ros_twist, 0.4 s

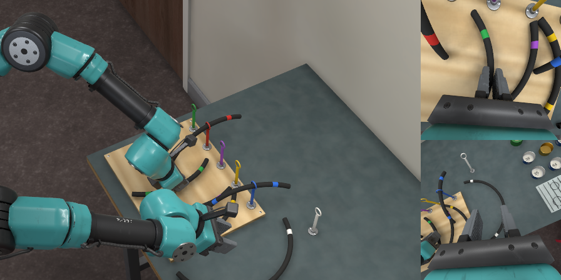R 758 -328 1011, 70 -2 -71, -3 -100 0, 38. L 724 -40 842, 46 13 -88, 25 -97 -1, 11. Camera 480 -1092 2328, 19 61 -77, 97 -26 3

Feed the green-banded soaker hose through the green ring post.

right_twist: {linear: {x: 0.000, y: 0.000, z: 0.000}, angular: {x: 0.00, y: 0.00, z: 0.00}}
right_gripper: {position: 0.038}
left_twist: {linear: {x: -0.015, y: 0.049, z: 0.062}, angular: {x: 0.00, y: 0.00, z: 0.00}}
left_gripper: {position: 0.000}
